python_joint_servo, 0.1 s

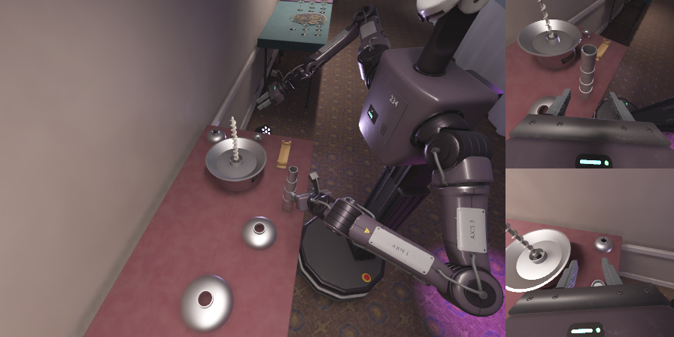R joints 62 111 -97 124 -1 -16 -92, 452 -454 269, 80 -3 -60, -3 -100 1, 46. L joints 11 58 -25 125 -63 3 -136, 363 84 247, 6 -76 -65, -100 -10 2, 71. Torso joints 818. Base. Camera 591 591 984, -6 -66 -75, -99 11 -2
right.servo_j([1.076, 1.931, -1.698, 2.167, -0.022, -0.273, -1.604])
right.gripper.move(0.046)
left.servo_j([0.200, 1.019, -0.436, 2.184, -1.100, 0.051, -2.369])
left.gripper.move(0.071)
torso.move(0.818)
base.move(0.000, 0.000, 0.000)

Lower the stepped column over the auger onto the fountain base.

right.servo_j([1.052, 1.986, -1.742, 2.169, 0.054, -0.335, -1.552])
left.servo_j([0.202, 0.980, -0.501, 2.137, -1.079, -0.039, -2.422])
